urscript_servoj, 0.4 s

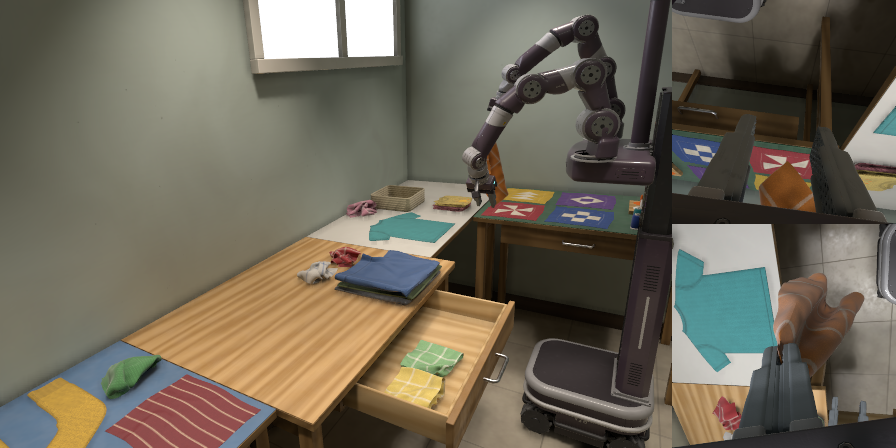R joints -25 15 -1 114 -12 39 -59, 437 -44 1219, 26 -2 -96, -96 -5 -26, 3. L joints 19 17 72 62 37 51 -144, 394 193 985, -7 -53 -85, 100 -9 -2, 44. Torso joints 852. Base. Camera -40 1836 1485, 53 -78 -32, -84 -54 -7
servoj([-0.4385, 0.2682, -0.0220, 1.9850, -0.2040, 0.6851, -1.0328]) # right
rq_move(247) # right
servoj([0.3341, 0.2928, 1.2621, 1.0756, 0.6524, 0.8956, -2.5048]) # left
rq_move(136) # left
set_torso([0.852])
set_base([0.000, 0.000, 0.0000])

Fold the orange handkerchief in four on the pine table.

servoj([-0.4345, 0.2685, -0.0215, 1.9850, -0.2036, 0.6834, -1.0368]) # right
rq_move(255) # right
servoj([0.3335, 0.2889, 1.2645, 1.0790, 0.6537, 0.8935, -2.5057]) # left
